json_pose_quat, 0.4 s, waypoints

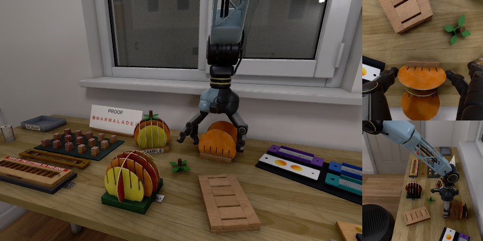R 650 -471 61, -1 0 -100, 47 88 0, 117, tips 0 -73 176, 30 111 167, 0 68 178, -30 112 167. Camera 87 -297 344, 93 -10 -34, -11 -99 0
{"arm": {"position": [0.650, -0.471, 0.061], "rotation": [0.004, -0.244, -0.970, 0.001], "gripper": 0.117, "thumb": [0.000, -0.073, 0.176], "index": [0.030, 0.111, 0.167], "middle": [0.000, 0.068, 0.178], "ring": [-0.030, 0.112, 0.167]}}

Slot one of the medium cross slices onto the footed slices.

{"arm": {"position": [0.650, -0.470, 0.116], "rotation": [0.004, -0.244, -0.970, 0.000], "gripper": 0.102, "thumb": [0.000, -0.069, 0.177], "index": [0.030, 0.112, 0.167], "middle": [0.000, 0.062, 0.179], "ring": [-0.030, 0.111, 0.168]}}
